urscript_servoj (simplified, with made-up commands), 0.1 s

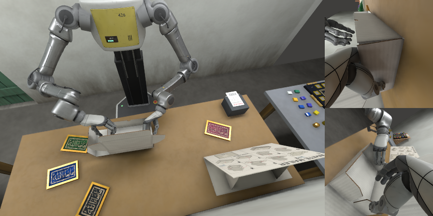R joints 31 43 -35 115 72 -60 -47, 602 -117 118, 35 16 -92, -7 99 15, 52, tips 13 17 134, 25 84 135, 6 85 135, -11 85 132. L joints 13 33 -42 110 16 -30 -47, 624 122 43, 84 1 -55, -5 100 -5, 4, tips 18 -44 132, 24 -64 134, 6 -65 136, -11 -65 131. Torso joints 832. Base. Camera 983 130 877, -55 8 -83, 14 99 0
right: servoj([0.5435, 0.7492, -0.6064, 2.0005, 1.2487, -1.0514, -0.8279])
right: rq_move(128)
right: set_thumb([0.013, 0.017, 0.134])
right: set_index([0.025, 0.084, 0.135])
right: set_middle([0.006, 0.085, 0.135])
right: set_ring([-0.011, 0.085, 0.132])
left: servoj([0.2216, 0.5838, -0.7370, 1.9218, 0.2708, -0.5215, -0.8224])
left: rq_move(245)
left: set_thumb([0.018, -0.044, 0.132])
left: set_index([0.024, -0.064, 0.134])
left: set_middle([0.006, -0.065, 0.136])
left: set_ring([-0.011, -0.065, 0.131])
set_torso([0.832])
set_base([0.000, 0.000, 0.0000])

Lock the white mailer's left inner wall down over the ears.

right: servoj([0.5035, 0.7748, -0.5172, 1.9444, 1.4355, -1.0116, -0.9312])
right: rq_move(127)
right: set_thumb([0.013, 0.016, 0.134])
left: servoj([0.1980, 0.6227, -0.7242, 1.9313, 0.2833, -0.4704, -0.8291])
left: rq_move(255)
left: set_thumb([0.020, -0.069, 0.120])
left: set_index([0.023, -0.053, 0.129])
left: set_middle([0.006, -0.054, 0.131])
left: set_ring([-0.011, -0.061, 0.130])
set_base([0.000, 0.000, 0.0001])
